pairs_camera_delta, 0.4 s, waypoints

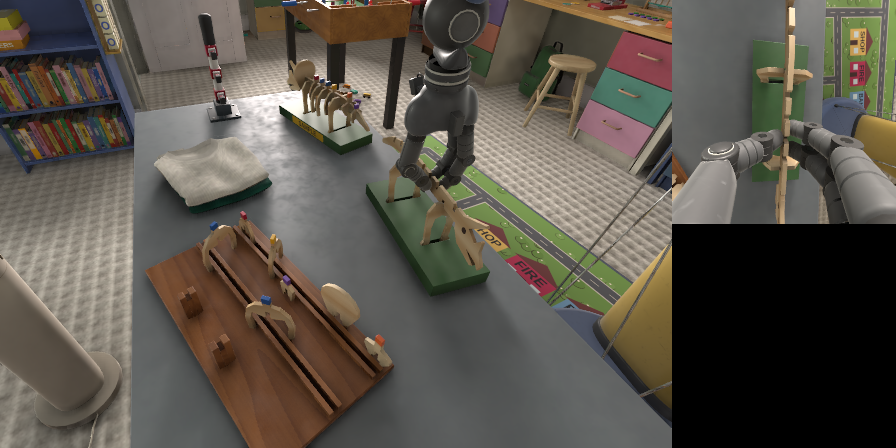R 167 -78 638, 8 67 74, 95 -28 14, 0, tips 0 -11 175, 15 11 178, -15 11 178. Camera 500, 2 -74 -67

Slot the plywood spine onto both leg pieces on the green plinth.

position x=+0 y=+1 z=+2 rotation rx=-1.9 ry=+0.2 rz=-0.3 thumb thumb_x=+0 thumb_y=+19 thumb_z=-10 index index_x=+0 index_y=-18 index_z=-8 middle middle_x=+0 middle_y=-17 middle_z=-7
